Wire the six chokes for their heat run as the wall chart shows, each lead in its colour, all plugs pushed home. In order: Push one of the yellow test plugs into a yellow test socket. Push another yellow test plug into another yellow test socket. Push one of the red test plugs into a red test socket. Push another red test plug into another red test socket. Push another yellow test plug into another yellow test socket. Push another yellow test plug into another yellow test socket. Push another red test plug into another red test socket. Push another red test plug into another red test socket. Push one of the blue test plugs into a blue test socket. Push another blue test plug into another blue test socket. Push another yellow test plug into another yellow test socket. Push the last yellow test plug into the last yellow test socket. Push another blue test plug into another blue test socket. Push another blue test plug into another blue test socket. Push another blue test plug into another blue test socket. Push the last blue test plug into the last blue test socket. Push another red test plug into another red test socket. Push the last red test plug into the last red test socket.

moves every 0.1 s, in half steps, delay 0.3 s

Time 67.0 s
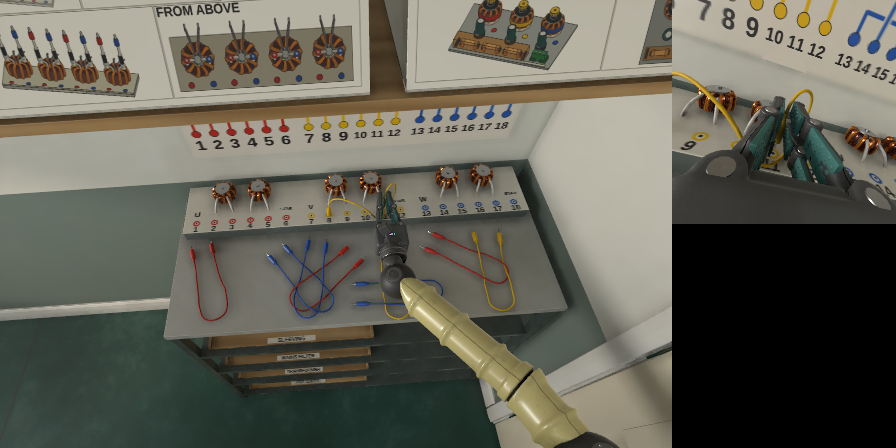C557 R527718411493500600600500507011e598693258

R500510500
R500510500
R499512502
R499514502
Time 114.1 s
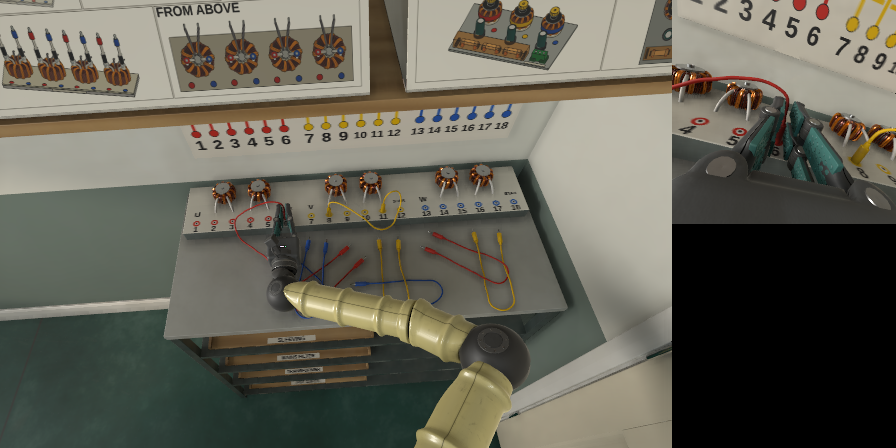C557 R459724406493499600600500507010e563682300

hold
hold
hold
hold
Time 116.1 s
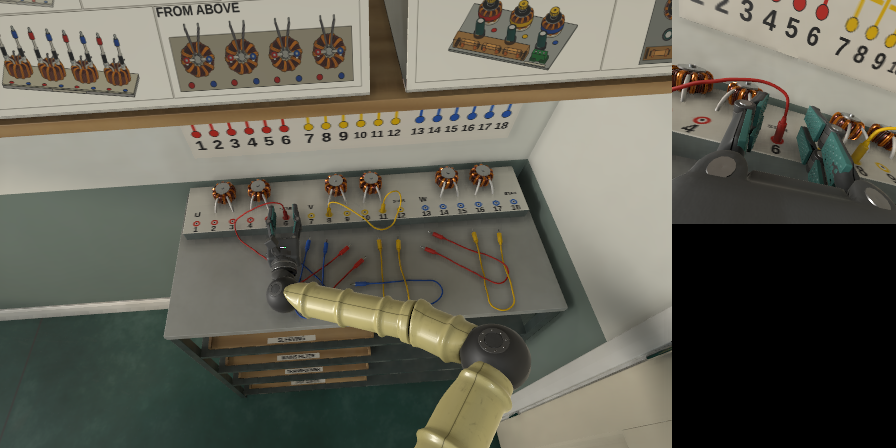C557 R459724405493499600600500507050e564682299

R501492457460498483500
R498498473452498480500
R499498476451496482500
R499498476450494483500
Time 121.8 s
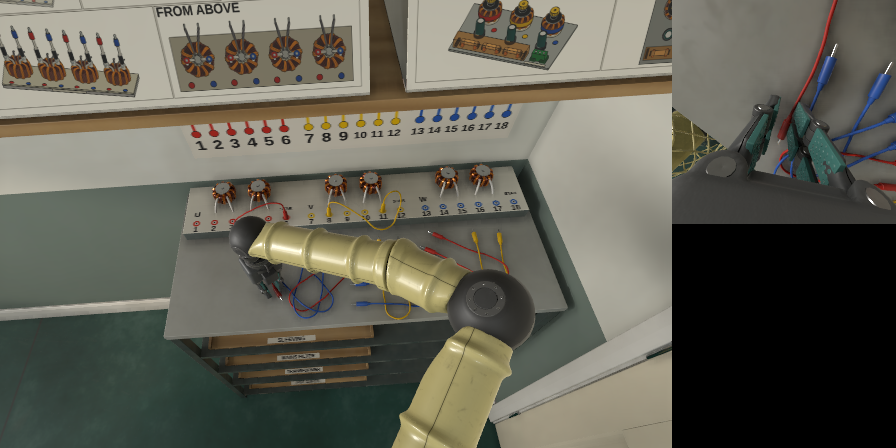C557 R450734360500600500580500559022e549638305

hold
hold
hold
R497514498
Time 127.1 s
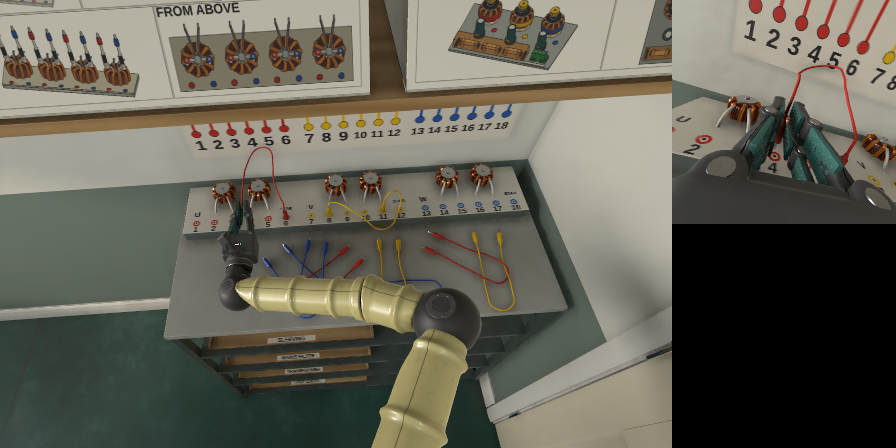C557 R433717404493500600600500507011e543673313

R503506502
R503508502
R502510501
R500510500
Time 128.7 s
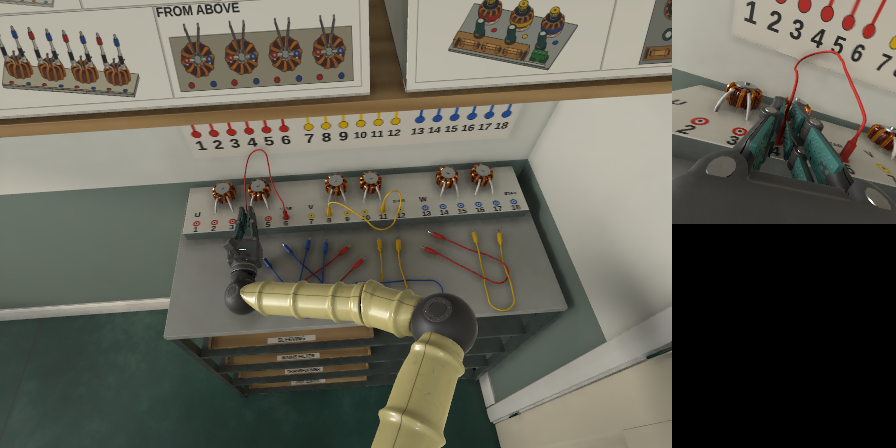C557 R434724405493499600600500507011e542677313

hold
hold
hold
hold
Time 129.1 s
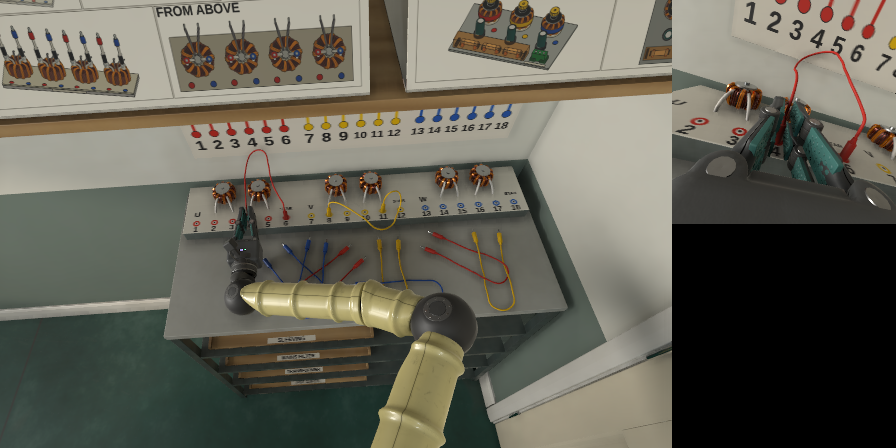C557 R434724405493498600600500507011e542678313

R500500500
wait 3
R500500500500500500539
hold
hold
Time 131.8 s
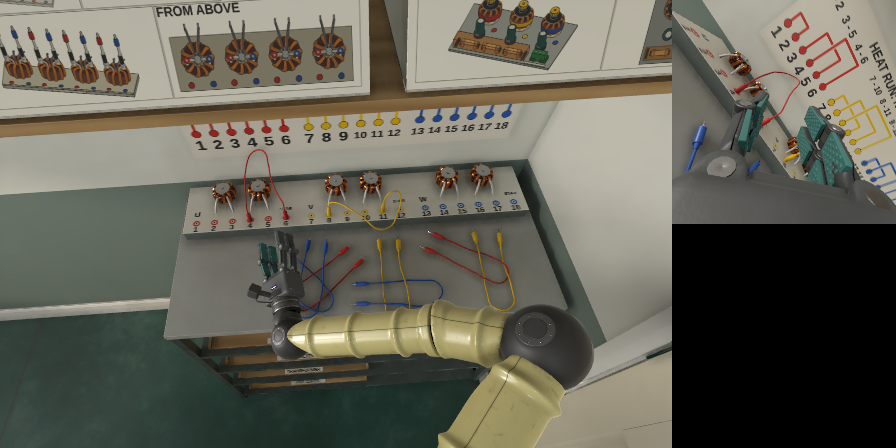C557 R458708373476500597572432518050e568643293

R545492508491478450500
R545490508488476450500
R543490506488474450500
R545492505490474451500
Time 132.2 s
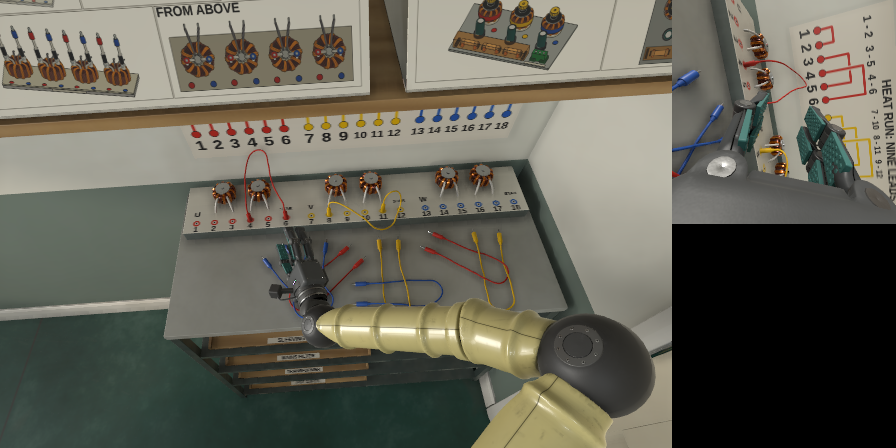C557 R468707375463512592537411527050e571624283

R548492507492474453500e473418460
R547490509493474451500e469426465
R547490509493474451500e471438469
R548492507492472453500e473448473
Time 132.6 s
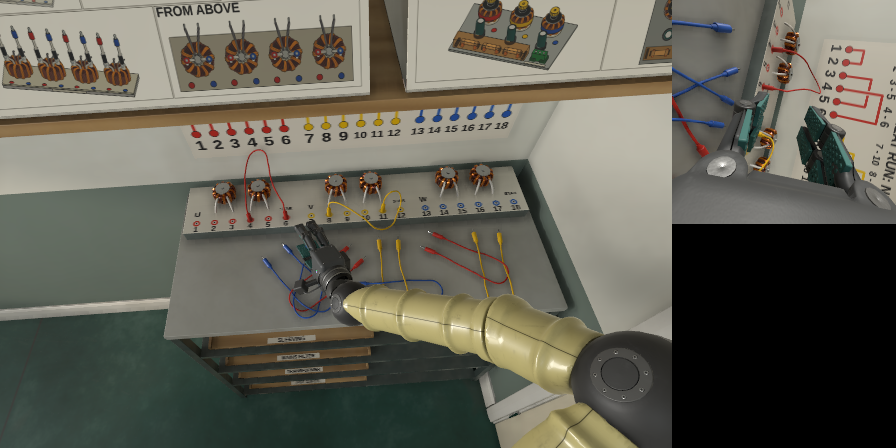C557 R477705376454533583497407536050e570605272

R547492509492472453500e477456477
R547492509493472451500
R545492508492472453500
R545494508490472454500
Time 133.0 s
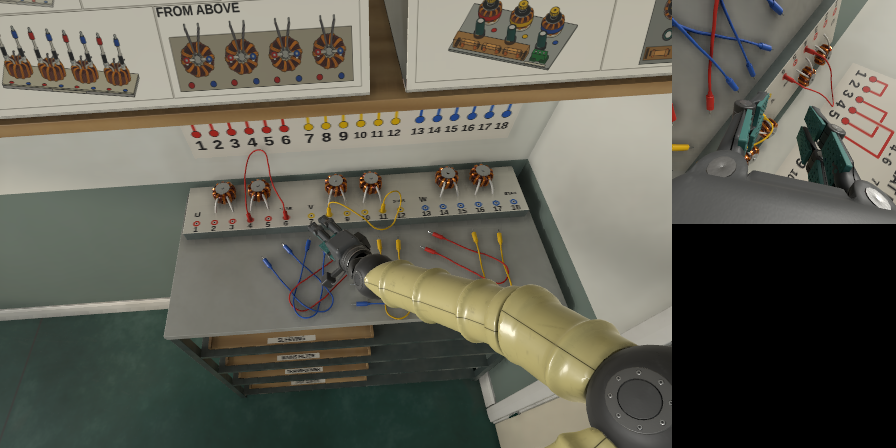C557 R488704378454553571457417534050e565592264

R544494509490470454500
R542494508489468456500
R542494508486468456500
R544494509483468456500
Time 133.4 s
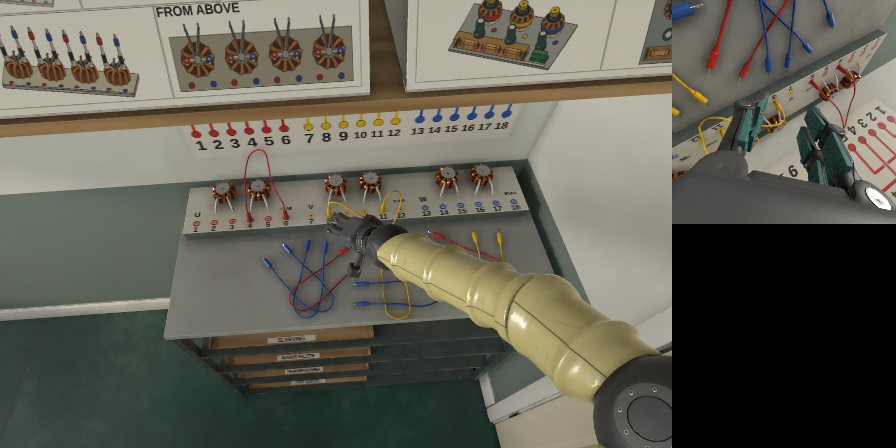C557 R498702380462572559424439525050e563587261

R545494510478470460500
R551494510473472460500
R558494510466480466500e475510541
R564496512458488469500
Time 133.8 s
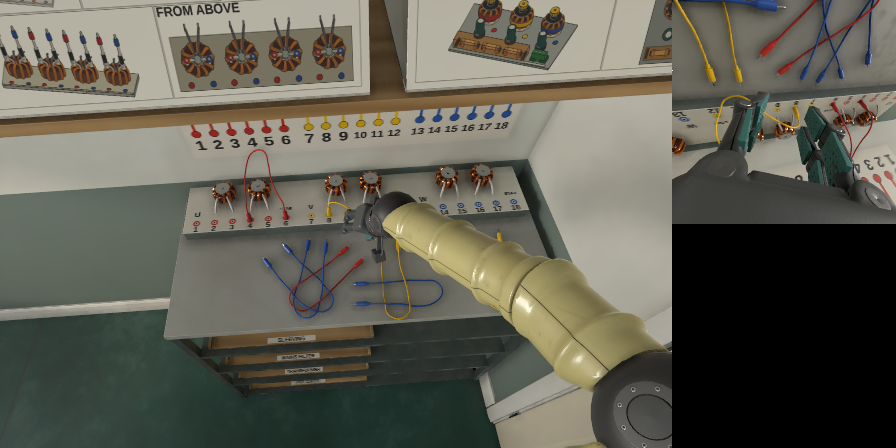C557 R507701381474585545407466510050e563588262

R577500515456496478500
R582508519461500485500
R566534514475500490500
R538562510488500496500e501542537
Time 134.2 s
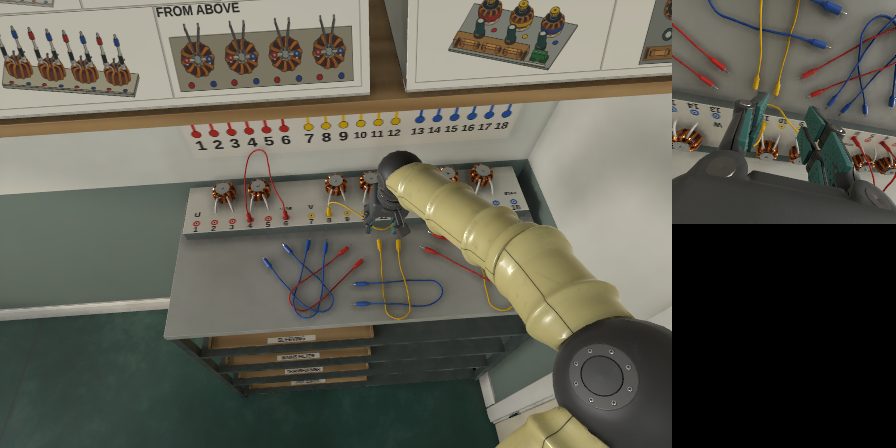C557 R522700384494599515400494499050e558590270

R515584504e509544530
R504592501e505540529
R500574500e500530523
R497546500e500518513
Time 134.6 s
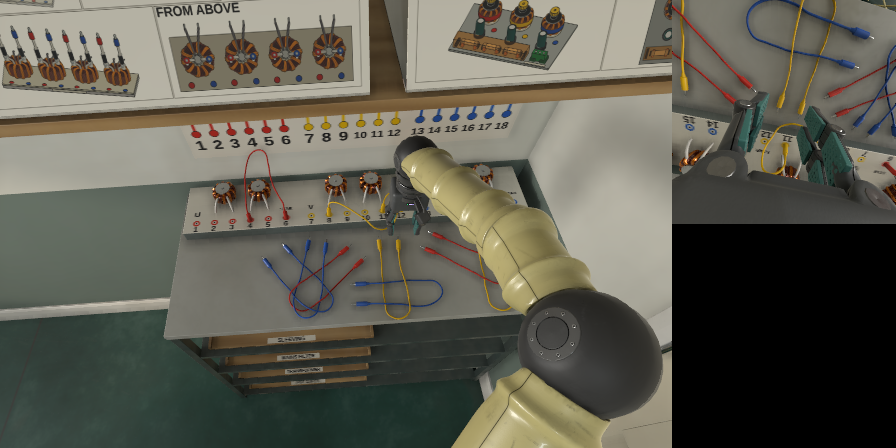C557 R535709387500600499400500500050e555598280

R496518499
hold
R498500499
hold
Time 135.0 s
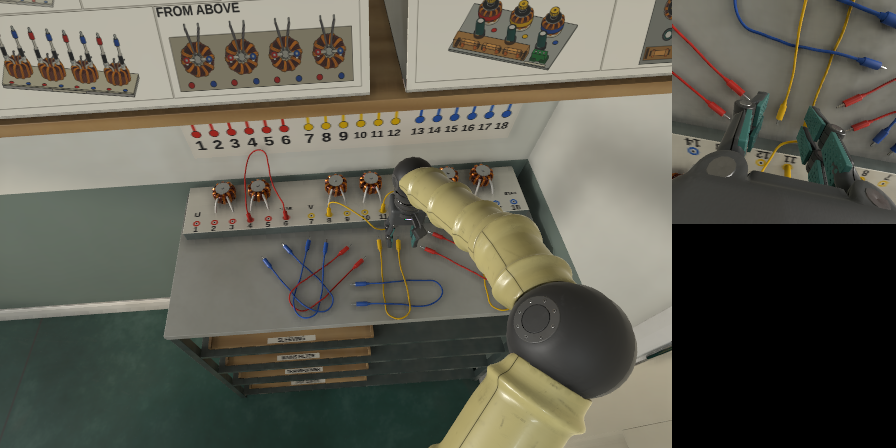C557 R535723387500600499400500500050e556605285

R500502500500500500480
R500516497500502500500
R498534493500506500500
R499550492500506500500
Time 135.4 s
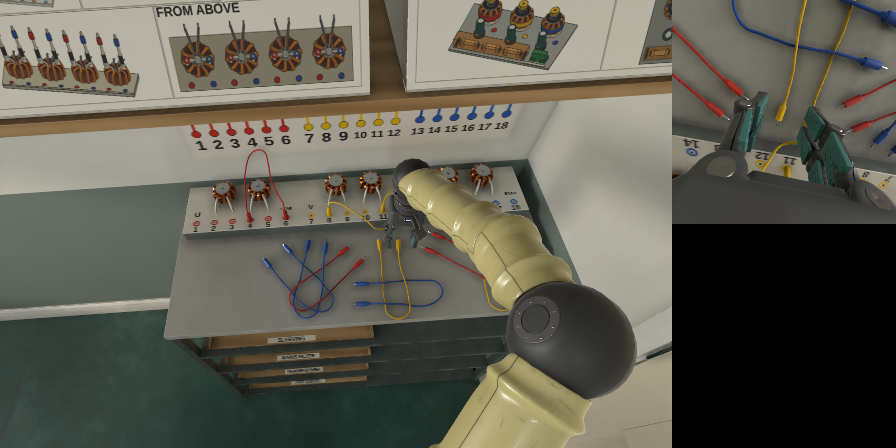C557 R535723387500600500400500500050e556605285

R501556496
R502546497500502500500
R500528500e505516507
R498512499
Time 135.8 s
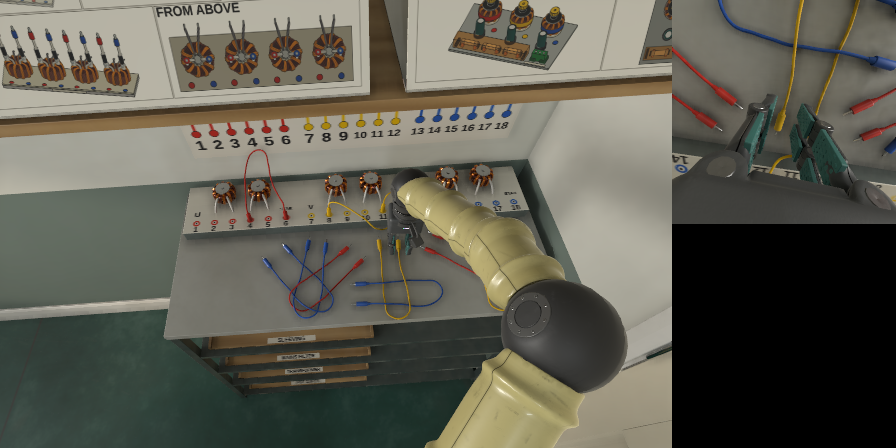C557 R535732385500600499400500503030e555607286

hold
hold
hold
hold
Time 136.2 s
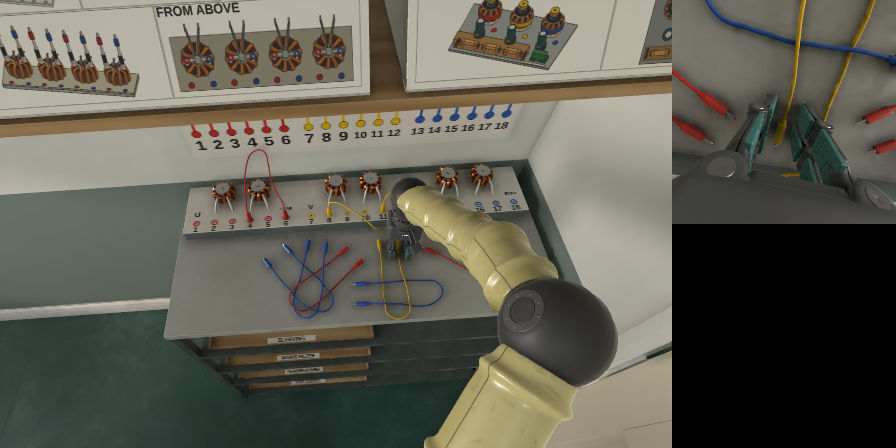C557 R535737385500600499400500504030e556611289

hold
R498502499
hold
R500504500
R500500500
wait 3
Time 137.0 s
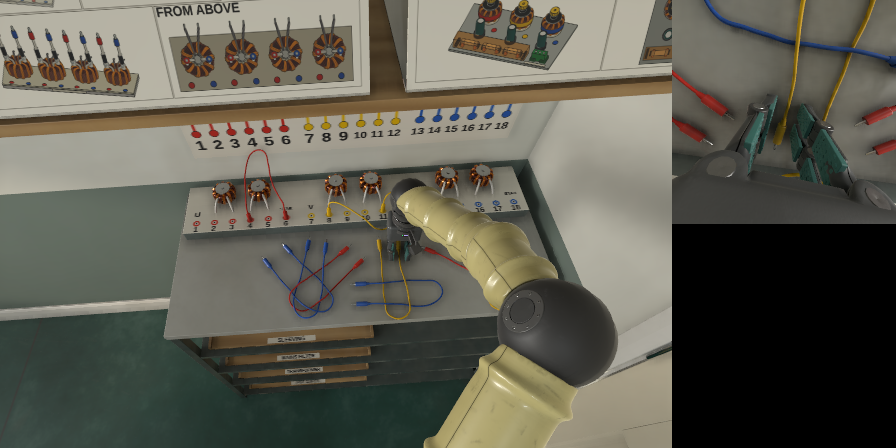C557 R535737385500600500400500504030e556611289

hold
hold
R499500502500500500478
hold
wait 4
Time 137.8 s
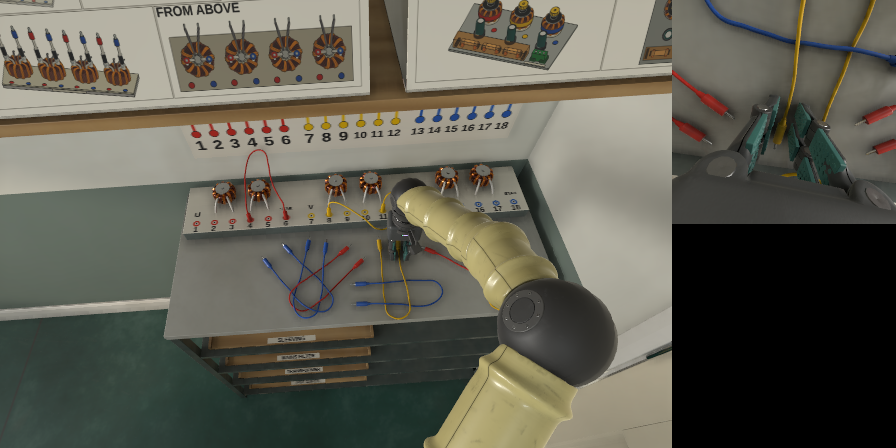C557 R535737385500600500400500504014e556611289

R498492499501500498496
R498478499
R498456496502502501500
R499426492503504502500
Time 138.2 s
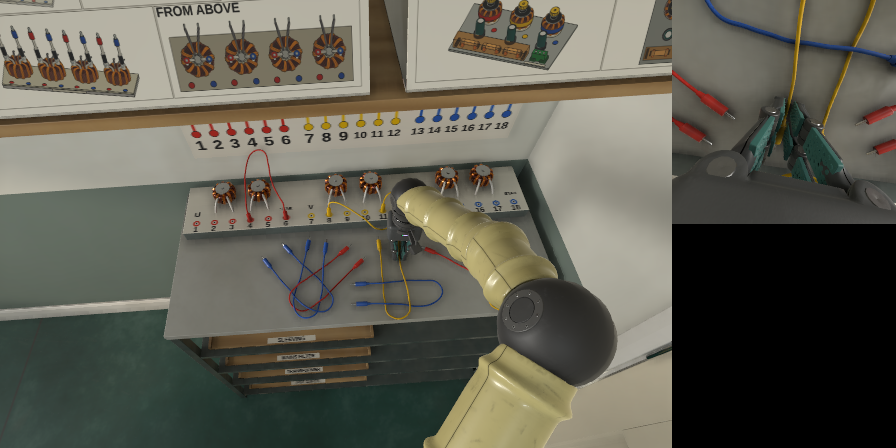C557 R535737385500600500400500504011e556611289

R497406485508510503500e514446447
R494400475518520506500e523436426
R494408469524528511500e529434411
R495414471529532515500e530438407
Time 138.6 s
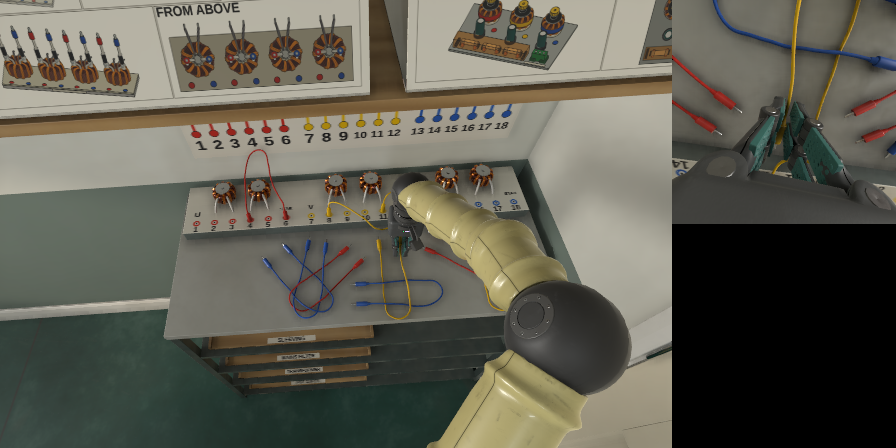C557 R535731385500600501400500505011e556605284

R498420473531534519500e529446405
R495422473531536522500e527452404
R495422473530534524500
R495422473530532526500
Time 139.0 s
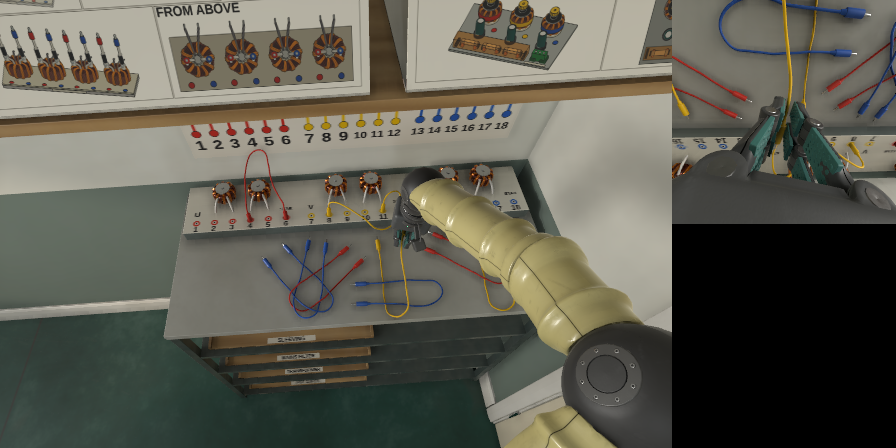C557 R534710380495599516402492520011e562591267

R494420475530532529500
R496420476529530531500
R496418479528526532500e528490410
R496418482527524534500e534502412
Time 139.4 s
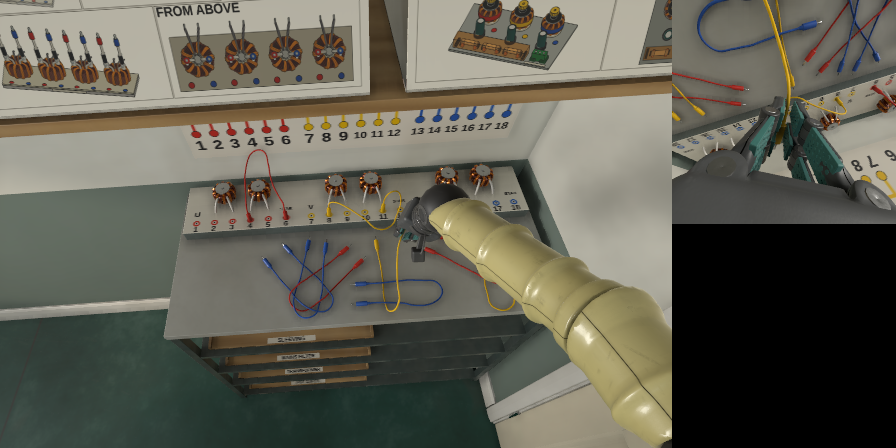C557 R533691374485589543416465542011e567581246

R496416482527522537500e534508418
R495414483526520538500
R497412485525518540500
R497412488526514541500
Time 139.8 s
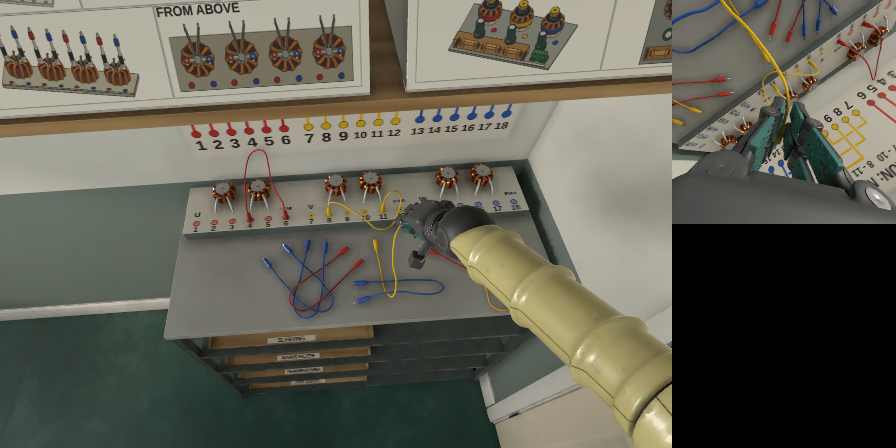C557 R532676369477575562434441547011e572577227

R499412489526510541500
R497412490525508543500
R496410492524506544500
R495408493524502544500
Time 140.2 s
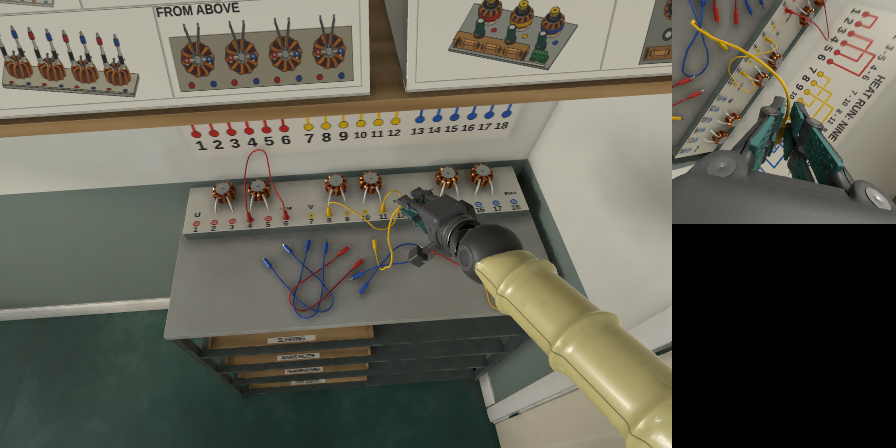C557 R531654365468551580466415540011e580582211

R495406493523498541500
R497402495522496540500
R498402493518494535500
R499406492513494526500
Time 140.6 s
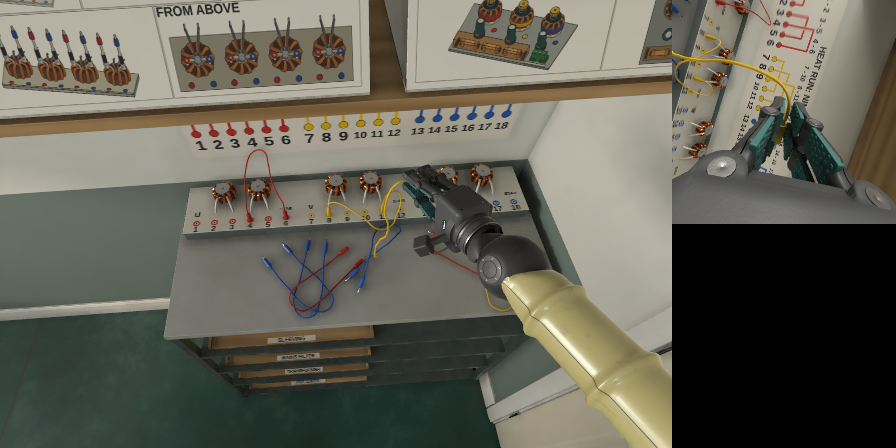C557 R531635363460525588497403526011e594597201

R498420493509496515500
R497446495505498507500
R496470499
R497488500
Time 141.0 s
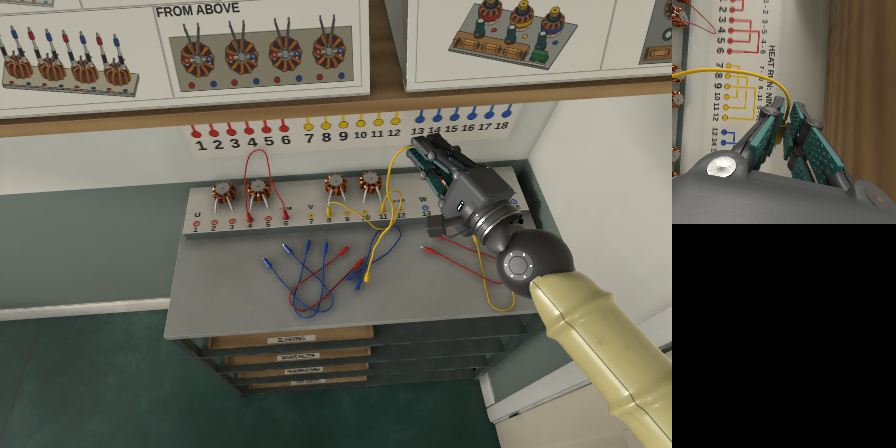C557 R532614362454503589522403515011e603614199

hold
hold
hold
hold
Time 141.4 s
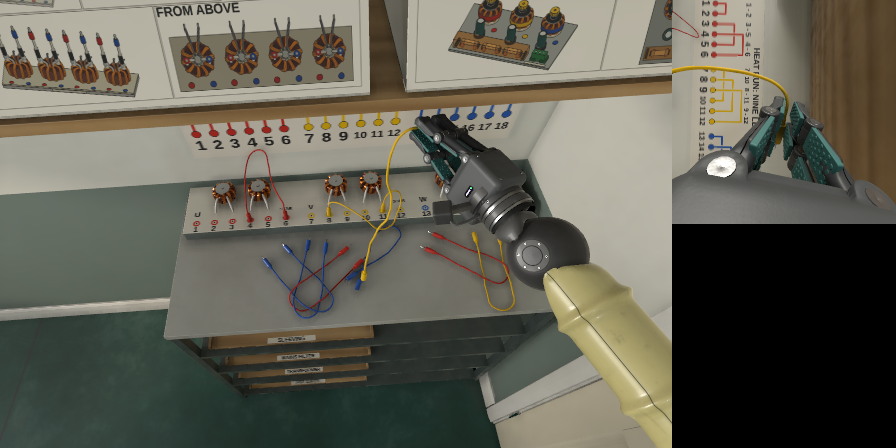C557 R532606361453500588524404513011e603614199

hold
R497498500
hold
hold
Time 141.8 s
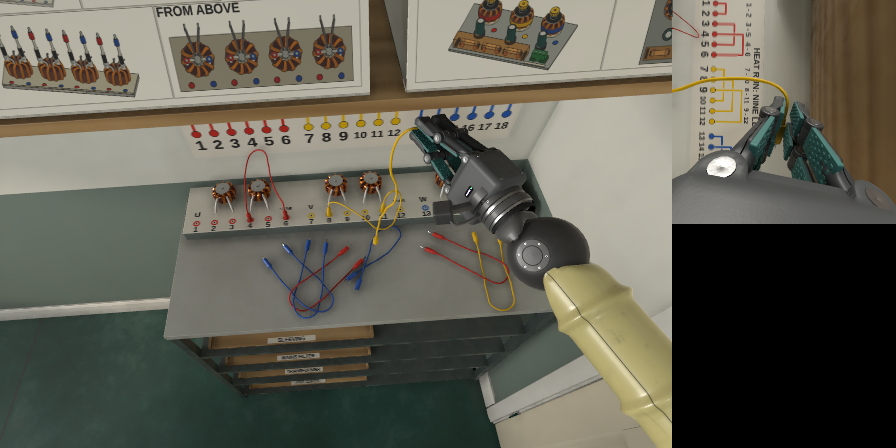C557 R531606361453500588524404513011e603614199

R497500500
hold
hold
hold
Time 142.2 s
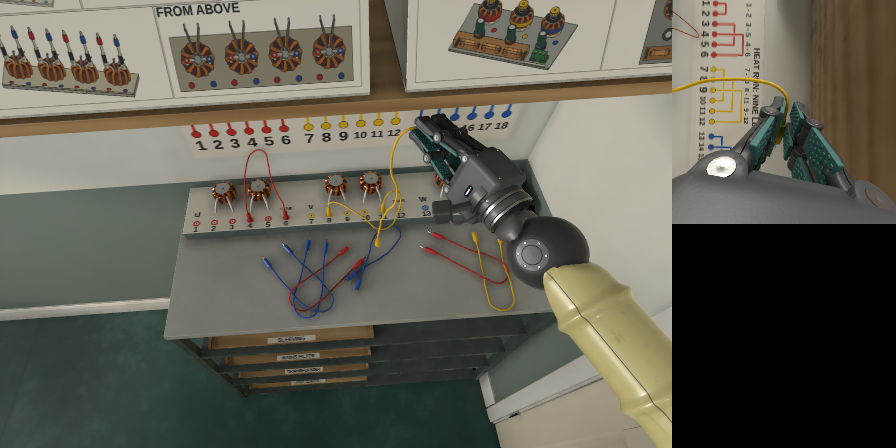C557 R531606361453500588524404513011e603614199

hold
hold
hold
hold
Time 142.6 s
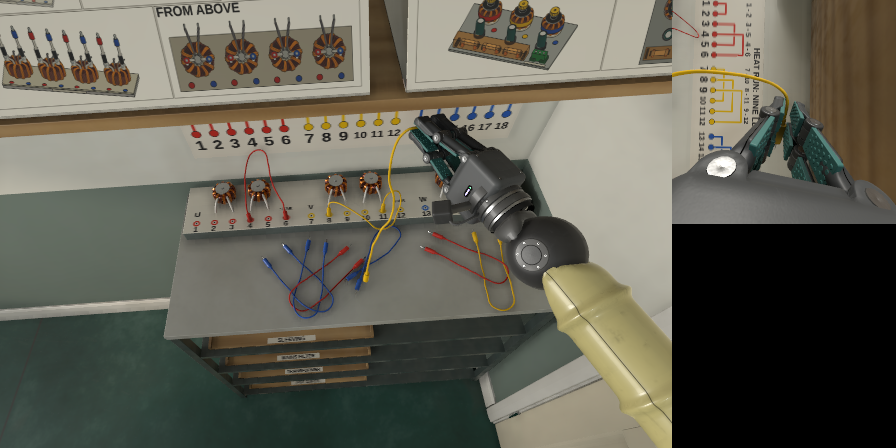C557 R531606361453500588524404513011e603614199

hold
hold
hold
hold
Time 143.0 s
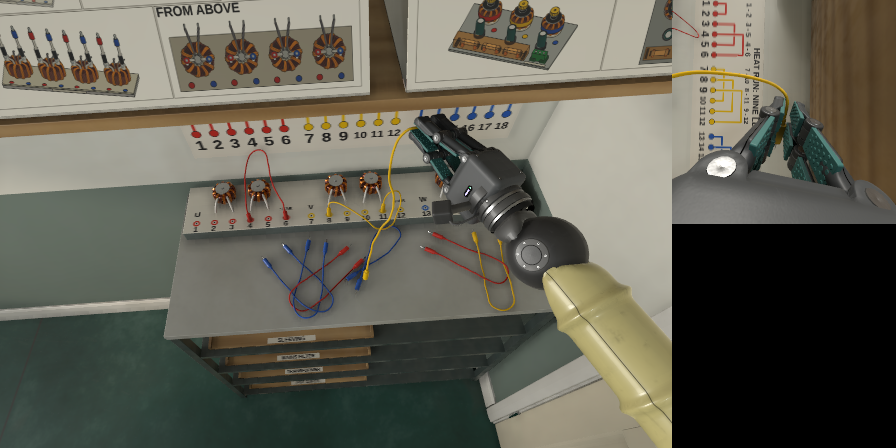C557 R531606361453500588524404513011e603614199

hold
hold
hold
hold
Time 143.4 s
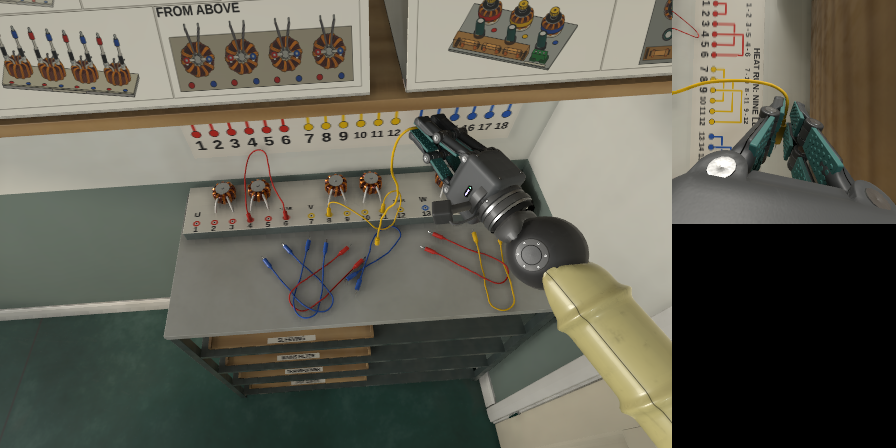C557 R531606361453500588524404513011e603614199

hold
hold
hold
hold
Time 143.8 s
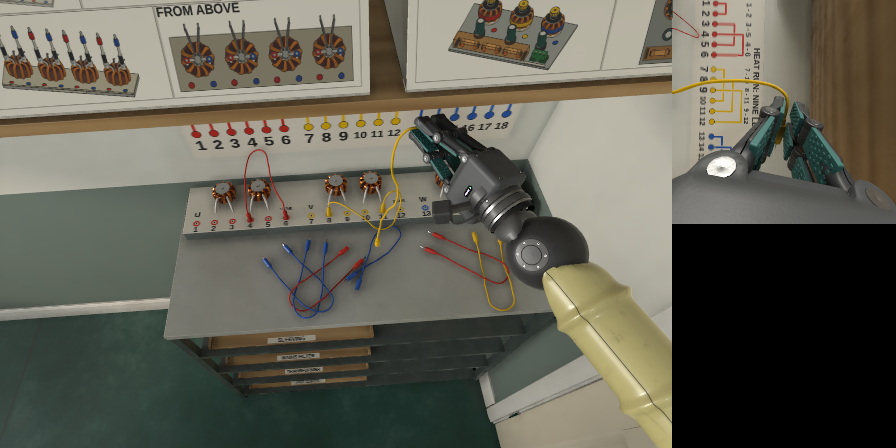C557 R531606361453500588524404513011e603614199

hold
hold
hold
hold
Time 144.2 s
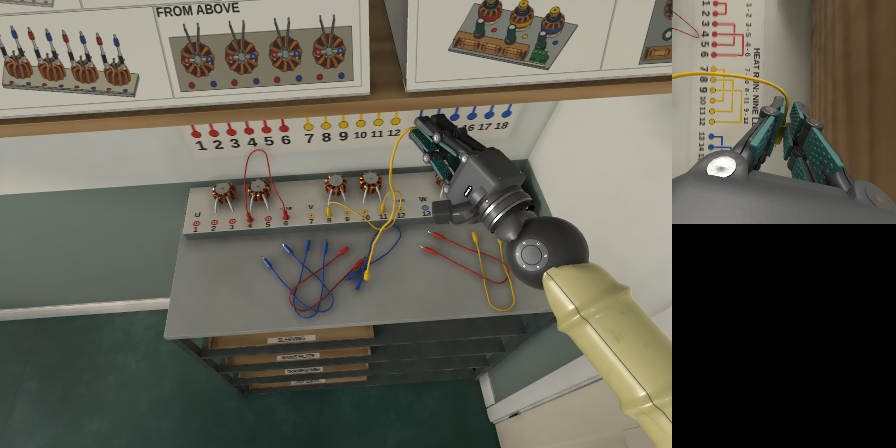C557 R531606361453500588524404513011e603614199

hold
hold
hold
hold
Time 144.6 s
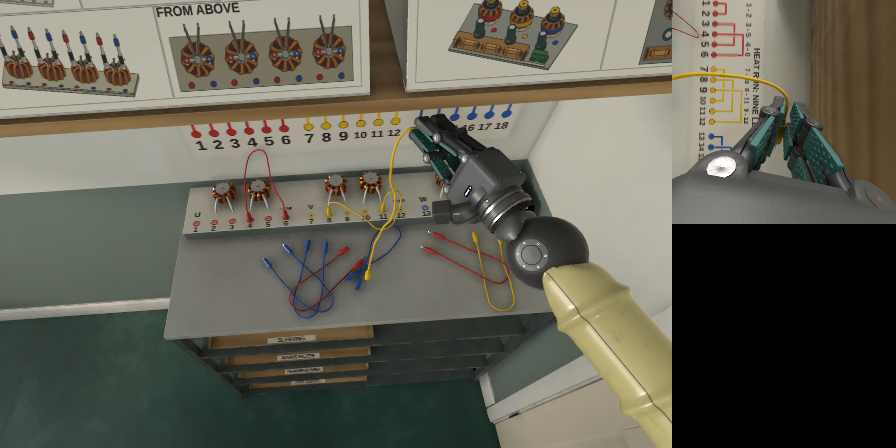C557 R531606361453500588524404513011e603614199

hold
hold
hold
hold
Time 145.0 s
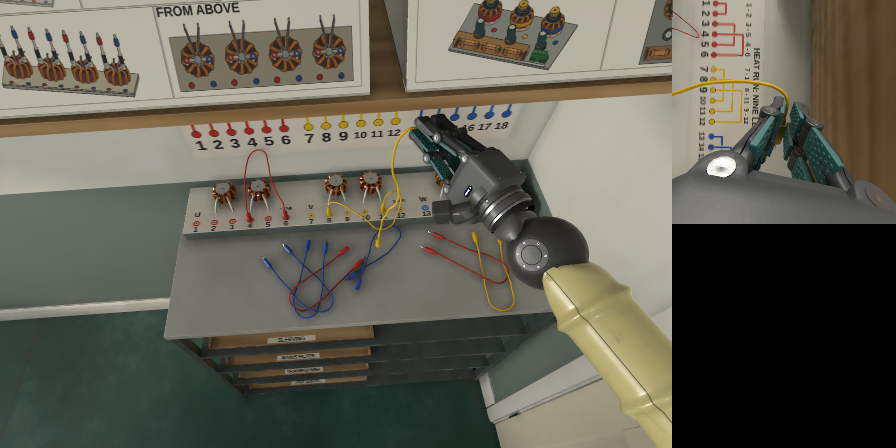C557 R531606361453500588524404513011e603614199

hold
hold
hold
hold
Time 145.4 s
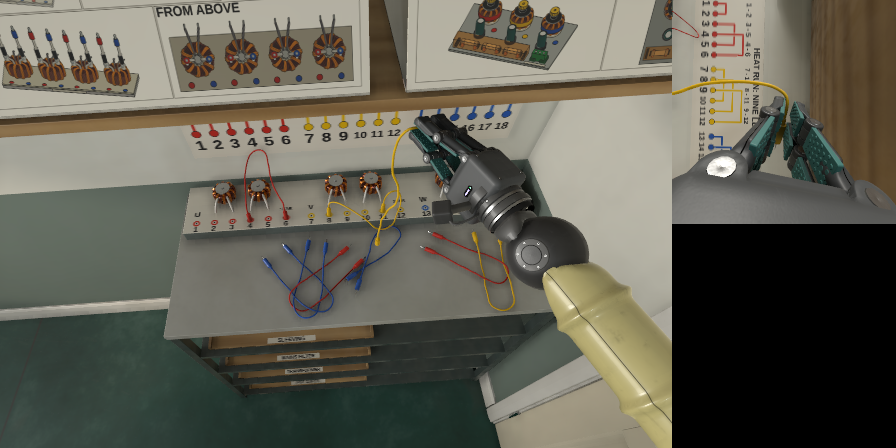C557 R531606361453500588524404513011e603614199

hold
hold
hold
hold
